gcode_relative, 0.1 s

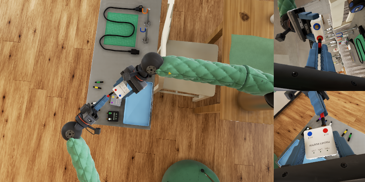R 960 -63 220, 9 75 -66, 99 -2 11, 57. L 977 14 218, 10 -99 5, 54 1 -84, 7. Camera 816 -46 1028, 12 -9 -99, -63 -77 -1

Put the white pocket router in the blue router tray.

T1 G91 G1 X0.0 Y0.0 Z0.0 A0.0 B0.0 C0.0 S47.3
T2 G91 G1 X0.0 Y0.0 Z0.0 A0.0 B-0.1 C0.1 S22.3
